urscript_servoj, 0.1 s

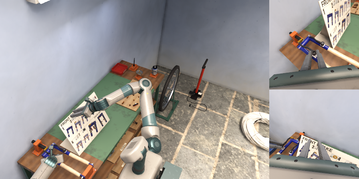R joints 131 53 -112 125 -115 55 68, 662 -204 321, 79 25 -56, 30 -95 0, 32. L joints 115 39 -117 118 -105 35 44, 636 51 145, 43 -52 -74, -74 -67 5, 20. Torso joints 646. Base. Camera -173 645 1568, 31 -69 -66, -89 -45 6
servoj([2.2794, 0.9279, -1.9554, 2.1868, -2.0066, 0.9565, 1.1840]) # right
rq_move(192) # right
servoj([2.0033, 0.6760, -2.0389, 2.0630, -1.8253, 0.6068, 0.7608]) # left
rq_move(215) # left
set_torso([0.646])
set_base([0.000, 0.000, 0.0000])

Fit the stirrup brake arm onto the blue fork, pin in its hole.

servoj([1.9937, 0.6703, -2.0428, 2.0665, -1.8543, 0.6185, 0.7755]) # left
rq_move(224) # left
set_base([0.000, 0.000, -0.0002])
